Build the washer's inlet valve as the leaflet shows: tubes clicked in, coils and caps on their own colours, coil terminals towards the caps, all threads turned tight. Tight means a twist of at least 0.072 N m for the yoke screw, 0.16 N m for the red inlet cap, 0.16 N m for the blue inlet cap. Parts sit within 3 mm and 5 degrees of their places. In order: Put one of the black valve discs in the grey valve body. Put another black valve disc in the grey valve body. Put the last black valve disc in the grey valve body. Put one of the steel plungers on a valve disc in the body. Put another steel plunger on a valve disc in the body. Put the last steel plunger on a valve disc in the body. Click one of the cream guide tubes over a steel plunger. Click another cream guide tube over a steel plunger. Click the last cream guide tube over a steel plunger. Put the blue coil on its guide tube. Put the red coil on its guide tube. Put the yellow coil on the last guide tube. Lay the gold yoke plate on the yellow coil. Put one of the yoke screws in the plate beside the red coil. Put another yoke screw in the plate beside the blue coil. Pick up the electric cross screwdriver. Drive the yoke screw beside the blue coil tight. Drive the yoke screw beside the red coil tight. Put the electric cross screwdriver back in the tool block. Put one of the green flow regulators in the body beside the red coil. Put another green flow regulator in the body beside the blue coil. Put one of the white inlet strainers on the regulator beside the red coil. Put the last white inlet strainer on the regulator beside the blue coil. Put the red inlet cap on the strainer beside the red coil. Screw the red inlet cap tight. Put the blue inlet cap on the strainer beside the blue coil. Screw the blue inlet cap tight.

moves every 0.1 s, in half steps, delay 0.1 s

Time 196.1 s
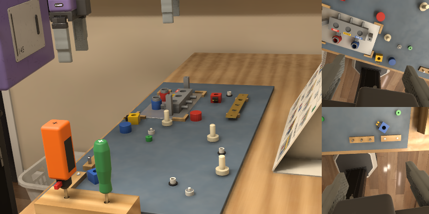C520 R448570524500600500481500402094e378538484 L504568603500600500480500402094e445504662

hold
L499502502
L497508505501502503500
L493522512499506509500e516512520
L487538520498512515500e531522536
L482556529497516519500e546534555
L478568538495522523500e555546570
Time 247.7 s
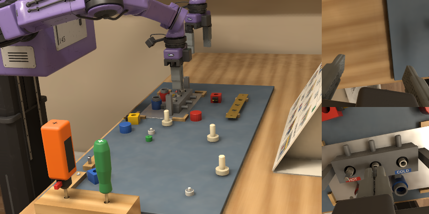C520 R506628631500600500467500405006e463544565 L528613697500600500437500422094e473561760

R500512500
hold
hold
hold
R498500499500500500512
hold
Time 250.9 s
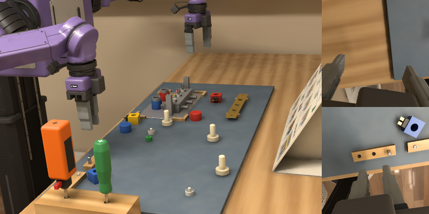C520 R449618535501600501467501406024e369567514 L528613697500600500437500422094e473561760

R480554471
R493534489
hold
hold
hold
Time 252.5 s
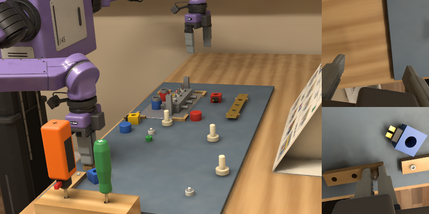C520 R449637529500600500467500406007e367570515 L528613697500600500437500422094e473561760

hold
R500498500
R500480500
R502456501
R507418511
R515392526
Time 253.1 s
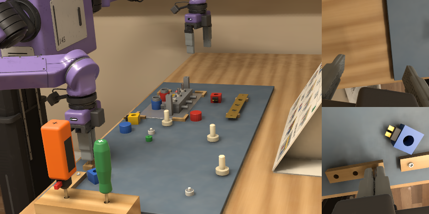C520 R449631529500600500467500406006e366570515 L528613697500600500437500422094e473561760

R532392558
R550412589
R570444622
R582472639
R586490652
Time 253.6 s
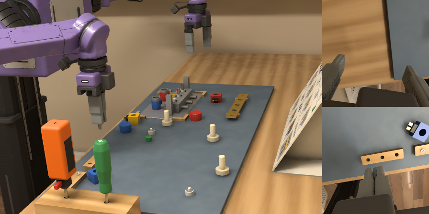C520 R457616543499600499467499406006e377561511 L528613697500600500437500422094e473561760

R588498657e686394523
R589498658e688410548
R588500660e681432565
R588500660e672446583
R588500660e659462596
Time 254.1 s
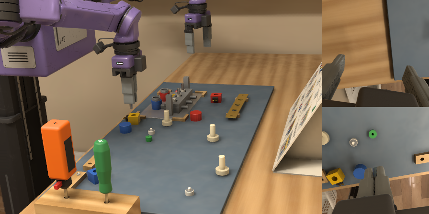C520 R477615576499600499467498406006e421537519 L528613697500600500437500422094e473561760

R588500660e648474610
R588502660e634486620
R587504659e621498626
R584512652e606510628
R571528630e585524613
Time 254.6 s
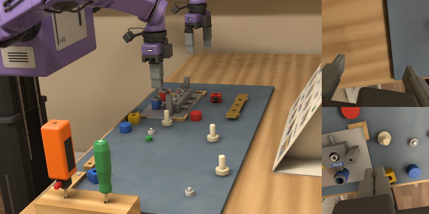C520 R493615603499600499467499406006e445533537 L528613697500600500437500422094e473561760

R556544602
R534550562
R519546531
R506532509
R502518501
